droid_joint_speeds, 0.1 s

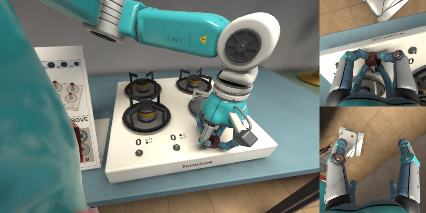R joints 91 103 -77 134 -70 86 -11, 303 -368 346, 1 1 -100, -49 -87 -1, 126, tips 0 -73 123, 72 0 123, 0 72 123, -72 0 123. L joints 49 41 -67 112 -119 89 -101, 359 156 78, 0 0 -100, -100 -5 0, 26, tips 0 20 121, 20 0 121, 0 -19 121, -20 0 121. Torso joints 532. Base. Head 52 38. Camera 129 68 339, 49 62 -61, 78 -62 0

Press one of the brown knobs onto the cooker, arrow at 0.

[0.00, 0.00, 0.00, 0.01, -0.01, -0.01, 0.00, 0.00, 0.000, 0.000, 0.000, 0.000, 0.000, 0.000, 0.000, 0.000, 0.000, 0.000, 0.000, 0.000, 0.02, 0.04, 0.04, 0.09, 0.03, 0.02, 0.04, 0.91, 0.000, 0.000, 0.000, 0.000, 0.000, 0.000, 0.000, 0.000, 0.000, 0.000, 0.000, 0.000, 0.003, 0.000, 0.000, 0.00, 0.00, 0.00]
